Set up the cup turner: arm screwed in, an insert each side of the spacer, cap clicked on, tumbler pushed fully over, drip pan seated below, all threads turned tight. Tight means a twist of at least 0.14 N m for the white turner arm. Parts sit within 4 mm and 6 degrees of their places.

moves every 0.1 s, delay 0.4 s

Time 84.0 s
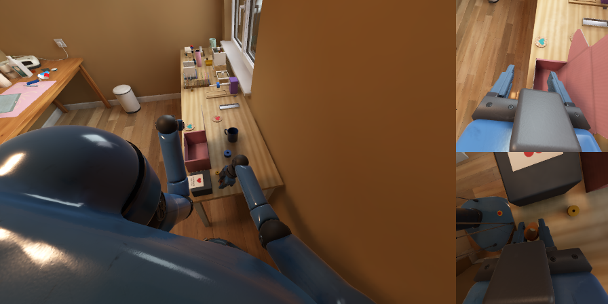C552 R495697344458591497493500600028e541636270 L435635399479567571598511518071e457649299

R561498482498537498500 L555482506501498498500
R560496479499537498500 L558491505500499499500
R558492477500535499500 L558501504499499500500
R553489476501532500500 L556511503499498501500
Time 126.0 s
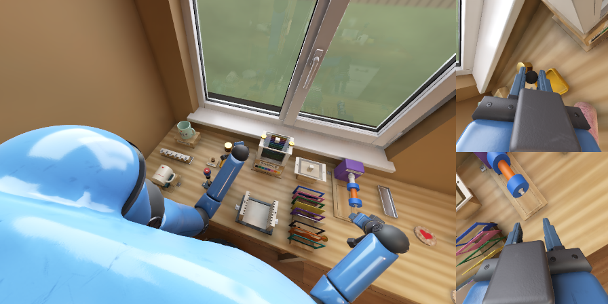C552 R644677293537584540569505427045e563654223 L520674389507574567516565426027e473652286

L541488463513531514500
L544487463514531513500
L545486463514530512500
L546486466513527512500
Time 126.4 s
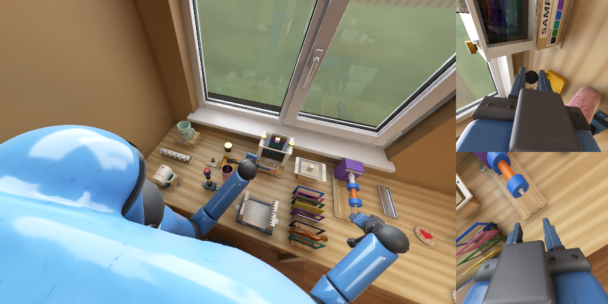C552 R644677293537584540569505427045e563654223 L535668367522566572459573445027e466654274

L545487471511523512500
L536490480507516509500
L525493488503509506500
L513496495501504503500
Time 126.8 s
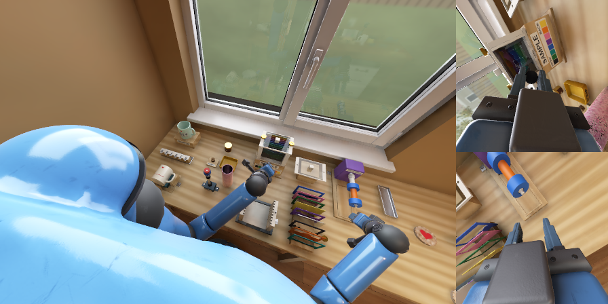C552 R644677293537584540569505427045e563654223 L554662351542557570428569487027e464654271

hold
L500499500500501500500
hold
hold
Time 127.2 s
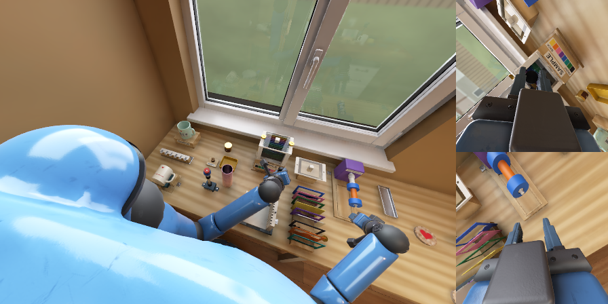C552 R644677293537584540569505427045e563654223 L568658343549557566420559509027e470654273

L500500500
B500496500
B500489500
B500480500
B501472500
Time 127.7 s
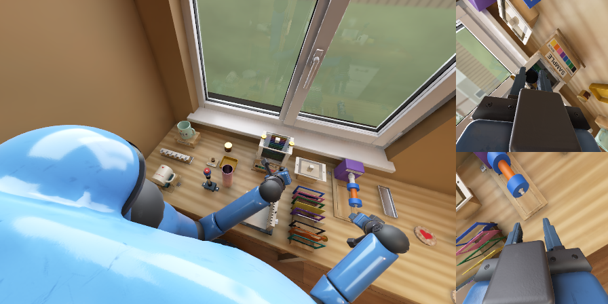C552 R644677293537584540569505427045e563654223 L568658343550557566420559510027e471654274

B501465500
B501460500
B500455500
B500451500
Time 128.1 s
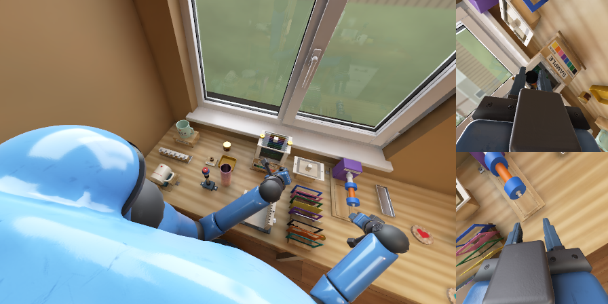C552 R645677292537584540569504427045e564654222 L569658343550557566420559510027e472654273

B501447500
B501445500
B501444499
B501444499
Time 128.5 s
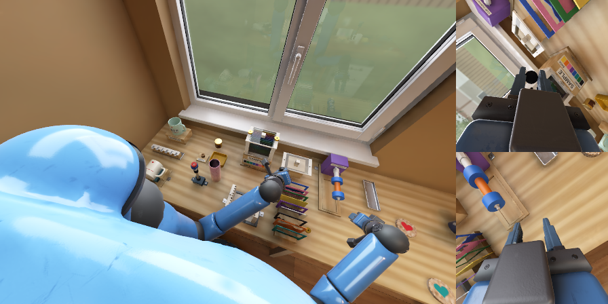C552 R644677293537584540569505427045e563654223 L568658343550557566420559510027e471654274

B501445500
B501447500
B501451500
B501455500
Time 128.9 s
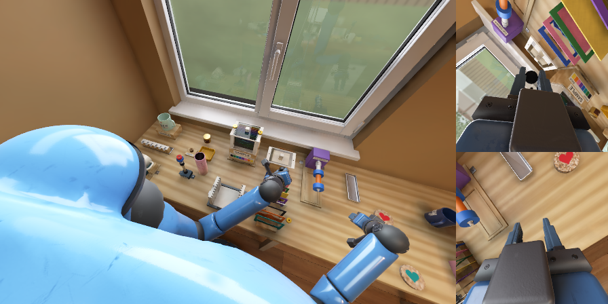C552 R644677293537584540569505427045e563654223 L568658343550557566420559510027e471654274

B500461500
B500467500
B501474500
B501482500
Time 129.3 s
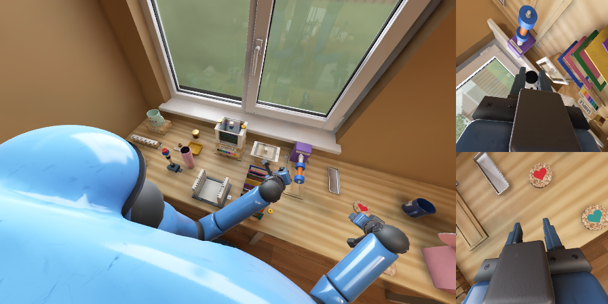C552 R644677293537584540569505427045e562654223 L568658343550557566420559510027e471654274

B500490500
hold
hold
hold
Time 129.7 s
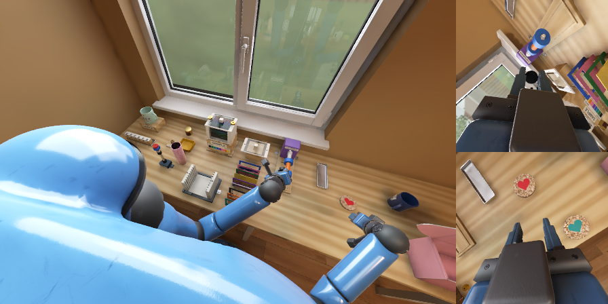C552 R644677293537584540569505427045e562654223 L568658343549557566420559510027e470654274

hold
hold
L504511499504501506500
L506524499508503512500
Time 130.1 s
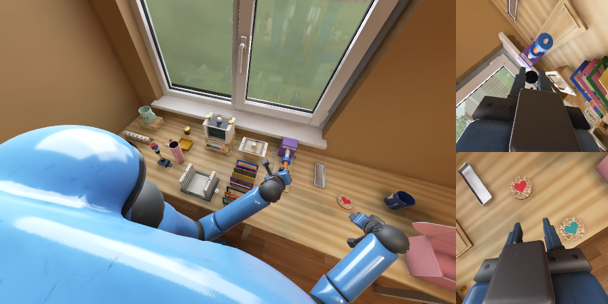C552 R644677293537584540569505427045e563654223 L568658343550557566420559510027e471654274

L508537499512505519500
L510547500515507525500
L511550500516507527500
L510545500514506525500
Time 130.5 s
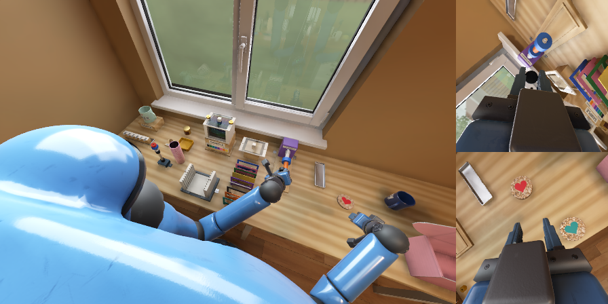C552 R644677293537584540569505427045e563654223 L568660343548557567418556512027e471654274

L508530504509505518500
L506516508504503510500
L503506508
L501501505
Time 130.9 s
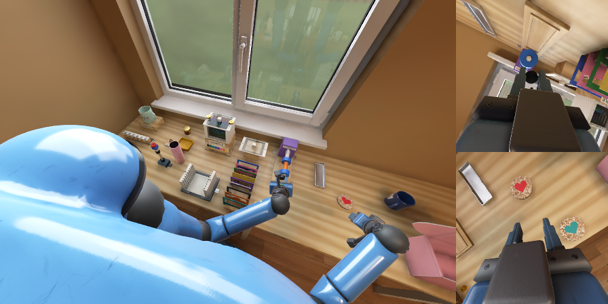C552 R644677293537584540569505427045e563654223 L573679343534556575406520528027e477653274

L501499503501500500500
hold
L500500500500500500500
hold
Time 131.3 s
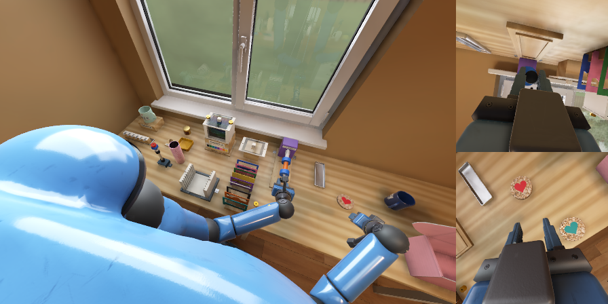C552 R644677293537584540569505427045e563654223 L576688346528555579406500533027e483651276

hold
hold
hold
hold
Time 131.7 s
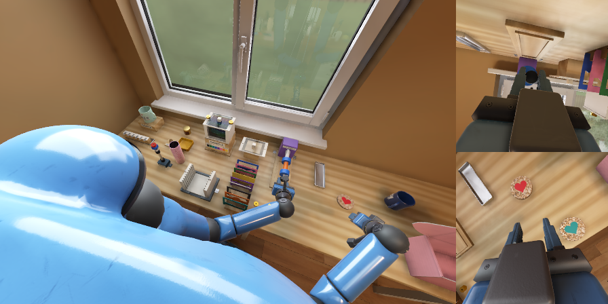C552 R644677293537584540569505427045e563654223 L576688346528554579406500534027e483651276

hold
L499499500
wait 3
L505499502
L510499505
L508500508
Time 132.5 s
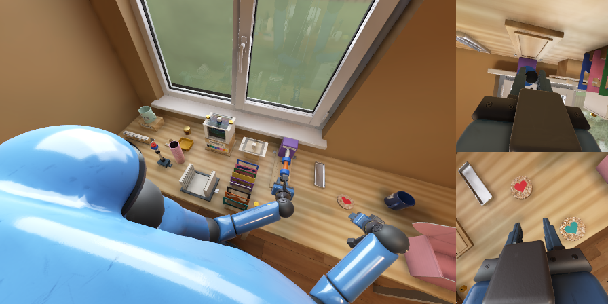C552 R644677293537584540569505427045e563654223 L576688346528554579406500534027e483651276

L505500509
L502500506500501499500
hold
L499499499500500500500
L500499499
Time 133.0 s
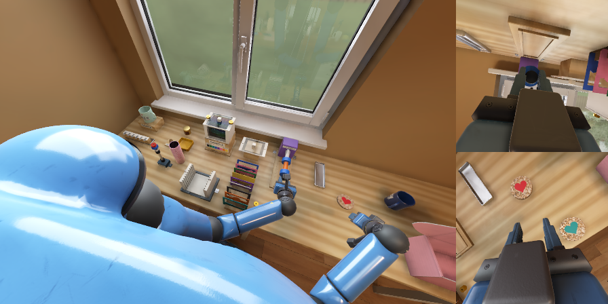C552 R644677293537584540569505427045e563654223 L578688348528554579406500533027e486650278

hold
hold
L501500503
L502500505
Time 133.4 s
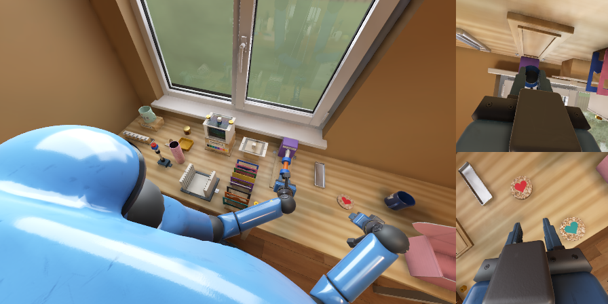C552 R644677293537584540569505427045e563654223 L579688350529554579406500534027e487650278

L502499505
L502499506
hold
L502499506
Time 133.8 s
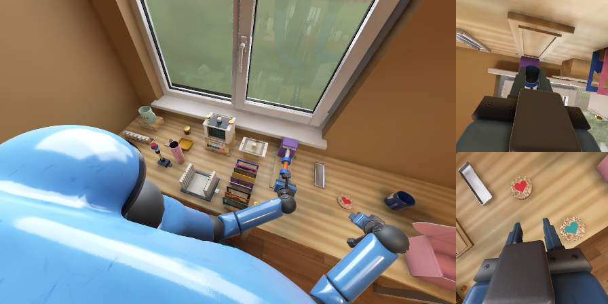C552 R644677293537584540569505427045e563654223 L579688350528554579406500534027e487650278

hold
hold
L503499508
L503499509
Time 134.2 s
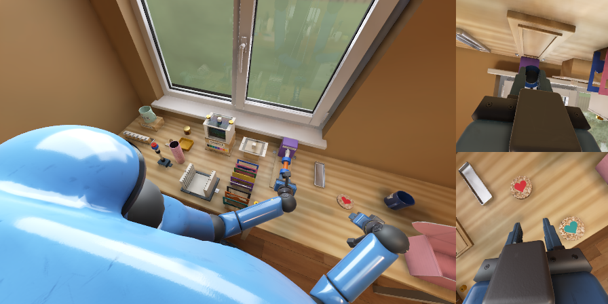C552 R644677293537584540569505427045e563654224 L580688352528555579406500534027e488650279

L503499509
hold
hold
L502499504
L501499500500500500521
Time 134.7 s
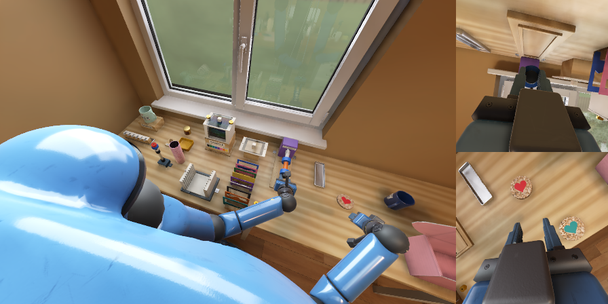C552 R644677293537584541569505427045e563654224 L580688352528555579406500534027e488650280

L501500499
hold
hold
hold
hold
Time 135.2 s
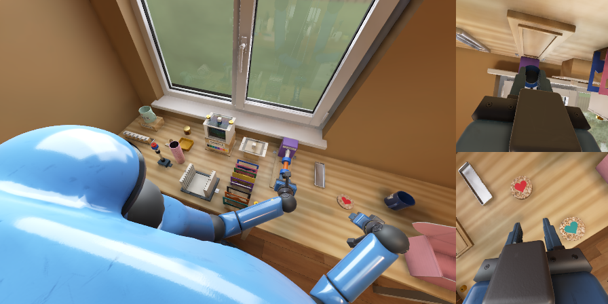C552 R644677293537584540569505427045e563654223 L580688351528555578406500534027e488650279

L499500499
L497500494
L496500489
L495500488
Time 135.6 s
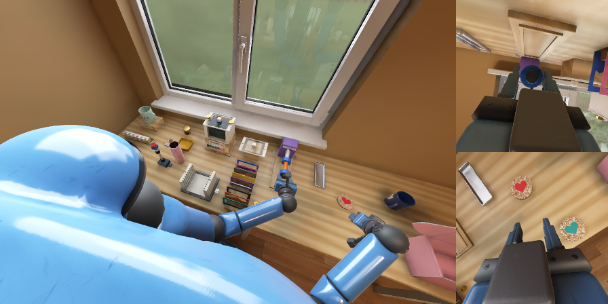C552 R644677293537584540569505427045e563654223 L580688351528555579406500534048e488650279

L495502490
L496502494
L499500498
hold
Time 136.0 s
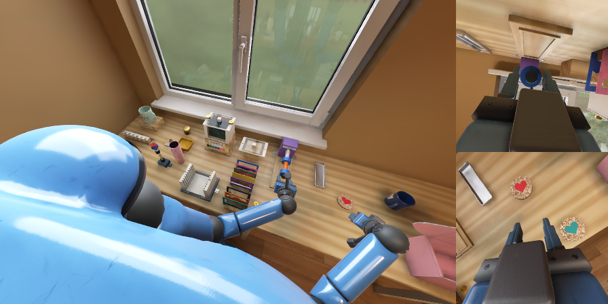C552 R644677293537584540569505427045e563654223 L579688348528555578406500534048e486650277

L500500500500500500460
L500500500500500500460
L500499500500500500460
hold
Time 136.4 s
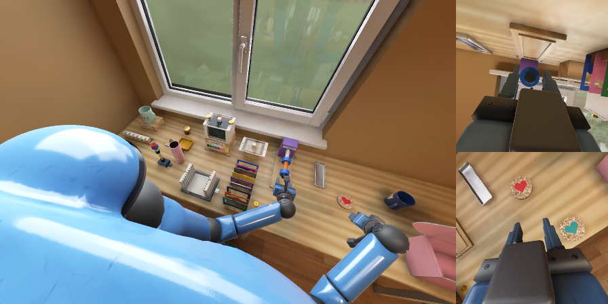C552 R644677293537584540569505427045e563654223 L577689345528555579406500534048e484651276

L500500500500500500470
hold
hold
hold
